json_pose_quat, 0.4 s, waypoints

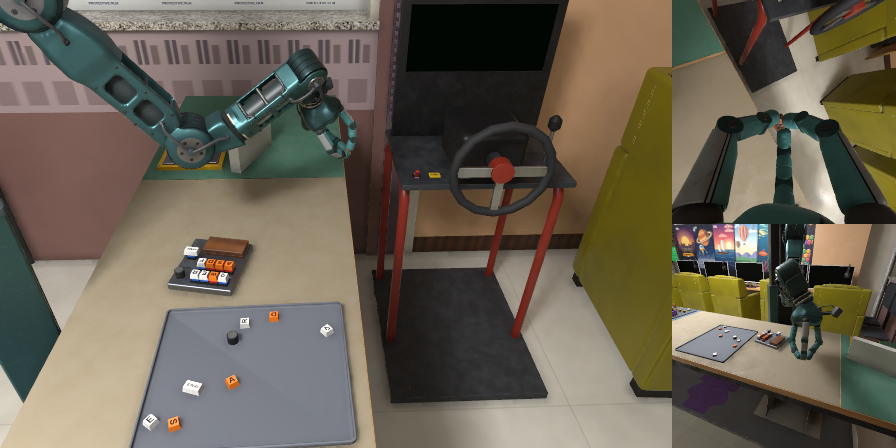R 607 -139 960, 52 -21 -83, -1 -97 24, 8, tips 0 -15 152, 6 3 151, -14 8 152. Base. Camera -61 -949 1495, 50 64 -58, 79 -62 1
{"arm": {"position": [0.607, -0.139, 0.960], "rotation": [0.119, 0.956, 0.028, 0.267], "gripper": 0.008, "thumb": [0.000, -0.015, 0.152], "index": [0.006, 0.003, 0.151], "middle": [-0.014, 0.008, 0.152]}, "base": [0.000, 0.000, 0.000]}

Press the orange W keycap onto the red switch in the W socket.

{"arm": {"position": [0.548, -0.030, 0.956], "rotation": [0.004, 0.960, -0.190, 0.206], "gripper": 0.000, "thumb": [0.000, -0.011, 0.151], "index": [0.004, 0.003, 0.150], "middle": [-0.008, 0.006, 0.149]}, "base": [0.001, 0.000, 0.000]}
